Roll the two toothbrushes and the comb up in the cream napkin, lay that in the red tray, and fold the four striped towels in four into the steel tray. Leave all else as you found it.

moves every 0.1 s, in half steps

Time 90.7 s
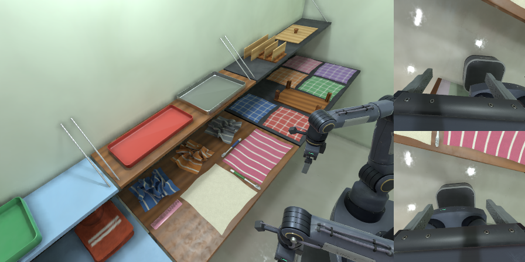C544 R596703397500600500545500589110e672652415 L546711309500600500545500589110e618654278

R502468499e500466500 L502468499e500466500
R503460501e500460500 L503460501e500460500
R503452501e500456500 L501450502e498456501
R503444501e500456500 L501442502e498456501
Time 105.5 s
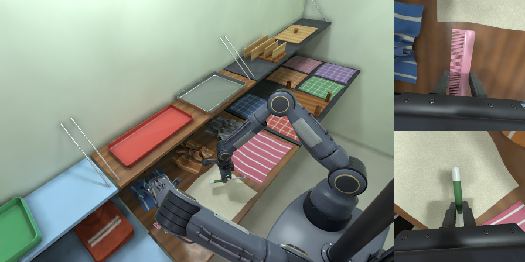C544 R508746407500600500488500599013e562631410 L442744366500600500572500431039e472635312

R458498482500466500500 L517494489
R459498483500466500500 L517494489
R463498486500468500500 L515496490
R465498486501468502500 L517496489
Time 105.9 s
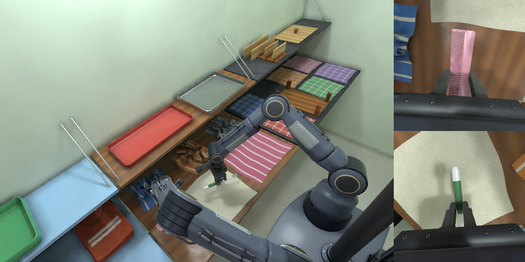C544 R498745404501600500462501592013e557635409 L445743363500600500572500431039e473632311

R466498488501466502500 L515496490
R470498490500466500500 L515496490
R474500493500468500500 L515496493
R478514495500474500500 L517498494
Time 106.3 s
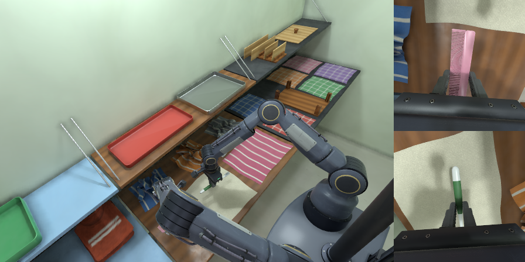C544 R491745402501600500441500581013e554639409 L448743361500600500572500431039e474630310

R477528498501478502500 L517498494
R483538499501480502500 L515498493
R488540500498482501500 L513498494
R494532501498488501500
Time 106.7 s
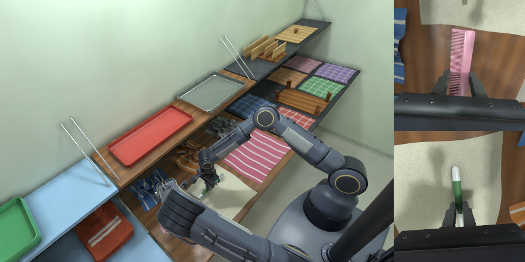C544 R487753401500600500429500571013e550647409 L451743360500600500572500431039e474629309

R498520501
R500510500
R502506499 L503498501
R503504501
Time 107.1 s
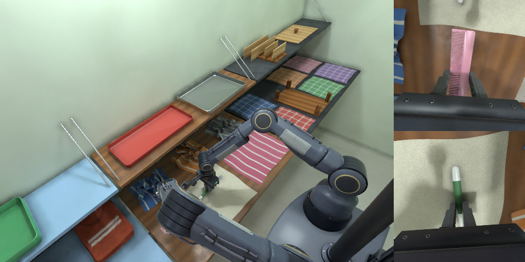C544 R487756402500600500428500569013e549649409 L451743360500600500572500431039e474629309

hold
L502498499
hold
R503498498500500500510
R502498499500500500508
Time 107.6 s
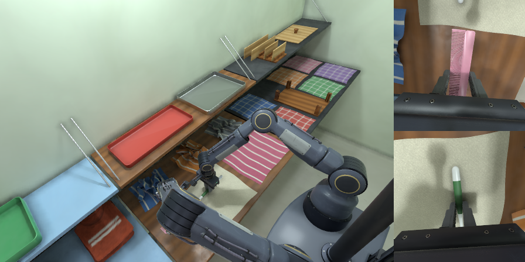C544 R487756401500600500428500569013e549649409 L451743360500600500572500431039e474629310

R502498499
hold
hold
R503486501
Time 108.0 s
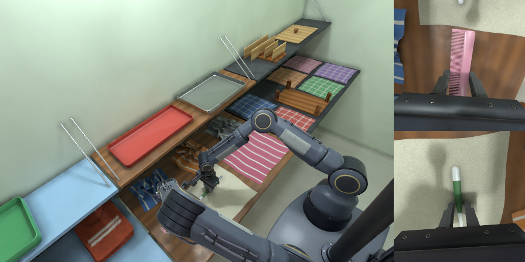C544 R487756401500600500428500569021e549649409 L451743360500600500572500431039e474629310

R503474501
R503466501
R504468502
R508476509
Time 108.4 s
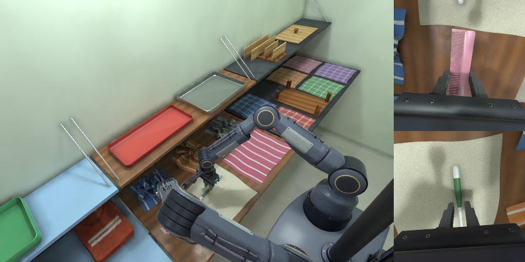C544 R487750402500600500428500569021e550646409 L451743360500600500572500431039e474629310

R516486518503500501503
R525492532
R532492544502500503500
R541492557
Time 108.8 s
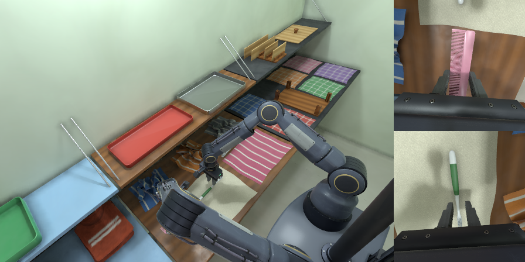C544 R492748409498600501428498569024e554643412 L451743360500600500572500431039e474629309

R547494567501500502500
R552494579503500501500
R555494584502500503500e553496543
R559494590e558498544
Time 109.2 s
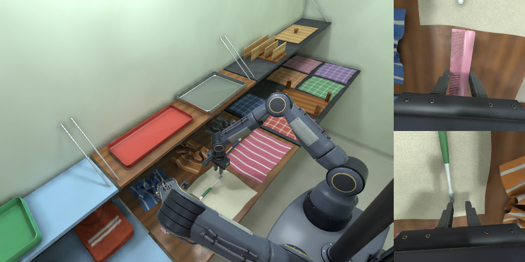C544 R503747425497600502428496569024e564640419 L451743360500600500572500431039e474629309

R561496594501500502500e559502541
R559496595503500501500e556502536
R559496595504500502500e555506534
R556494593
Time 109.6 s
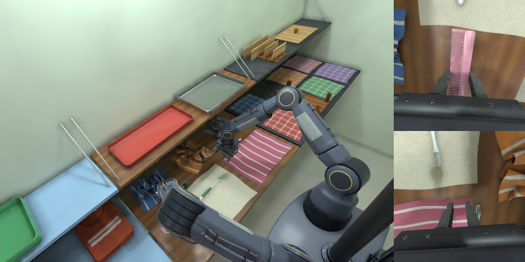C544 R515747445496600504428494569024e576640427 L451743360500600500572500431039e474629310

R555498591
R548496583501500502500
R543498579504500502500
R532498567
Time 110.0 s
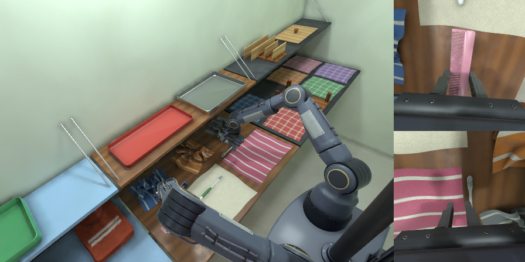C544 R524747462495600505428492569024e586642432 L451743360500600500572500431039e474629309

R525500560
R516506549501500502500
R510514543
R506524539
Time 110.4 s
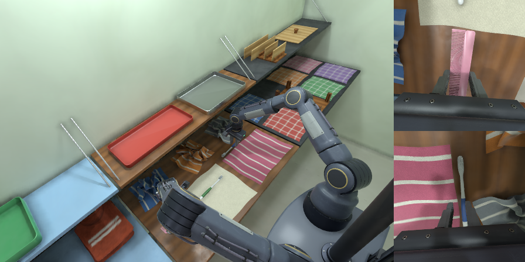C544 R528749472494600505428492569024e588647435 L451743360500600500572500431039e474629309

R501528532
R500520519
hold
hold
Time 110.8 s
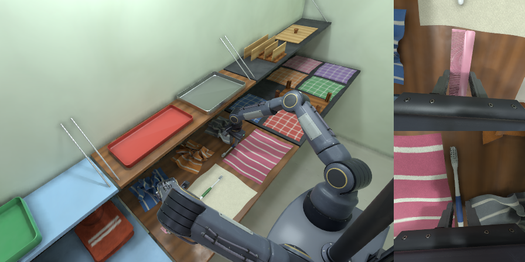C544 R528752476494600505428492569024e587652436 L451743360500600500572500431039e475629309

R502498499
R502500499500500500497
R501508497499500498500
R499518498498500497500
R499520498495500496500
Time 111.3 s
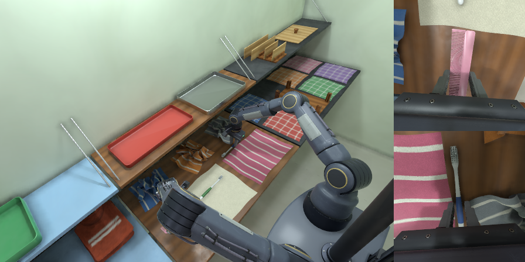C544 R527754476495600505428493569021e586654436 L451743360500600500572500431039e475629309

R499516498494500494496
R501508497
R501506497
hold
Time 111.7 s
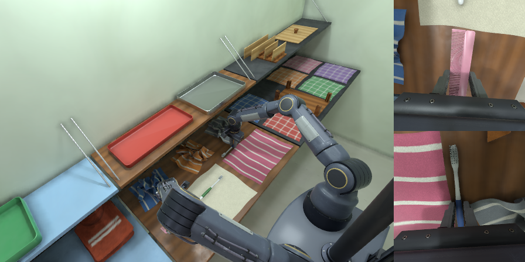C544 R527757476498600502428497569017e584657437 L451743360500600500572500431039e475629309

hold
hold
R502498499500500500496
hold
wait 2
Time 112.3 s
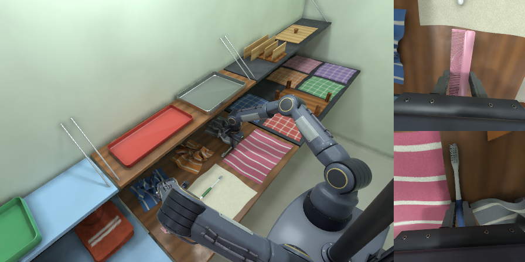C544 R527757476498600502428497569014e584657437 L451743360500600500572500431039e474629309

R501498497500500500496
hold
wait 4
R502484499501500502500
R503470498504500502500
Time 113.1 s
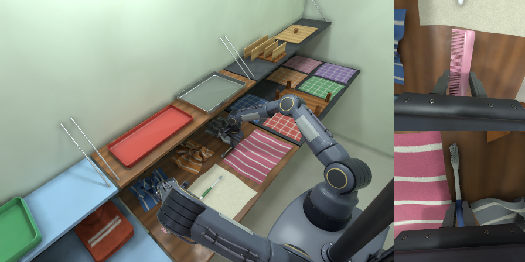C544 R527755476497600502428496569013e584657437 L451743360500600500572500431039e475629309

R505464497505502504500
R505472492
R503480486501500502500
R497486476
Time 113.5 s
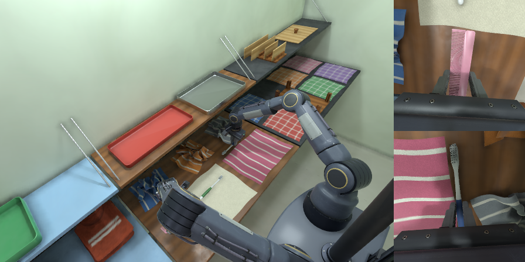C544 R528750474495600505428494569013e587651436 L451743360500600500572500431039e474629309

R492488460499500498500
R485490446
R475490430496500498500
R471490419
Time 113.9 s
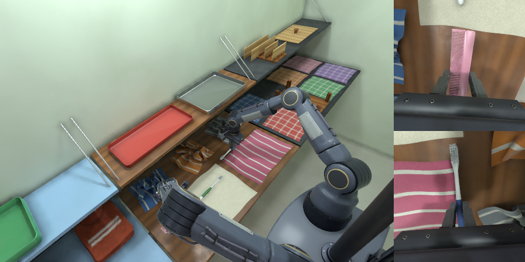C544 R524749462497600503428496569013e585646433 L451743360500600500572500431039e474629310

R467492410e474478481
R464492405499500498500e470480479
R461492400
R460494398498500497500
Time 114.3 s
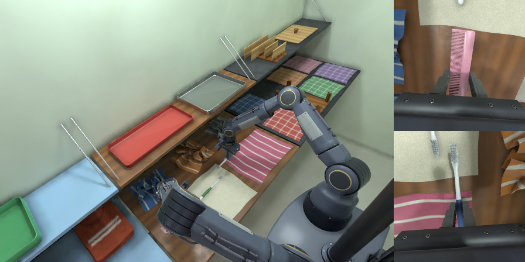C544 R516747443498600502428497570013e579641429 L451743360500600500572500431039e474629310

R460494398
R460496402496500498500
R463496410
R463496415
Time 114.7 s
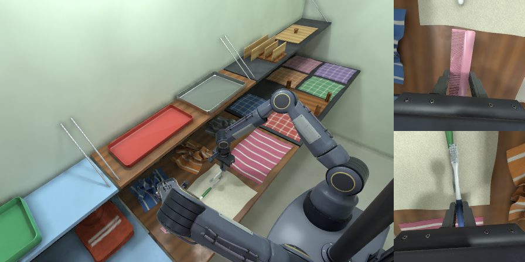C544 R507747424499600501428499570013e569638422 L451743360500600500572500431039e474629310

R468496426499500498500
R472498437
R475504445
R477508453
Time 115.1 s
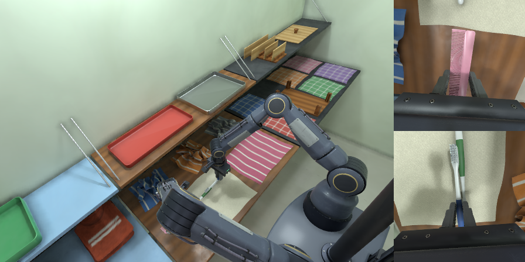C544 R501747411500600500428500570013e562638416 L451743360500600500572500431039e474629310

R480516456
R481520462
R486522471
R490522480
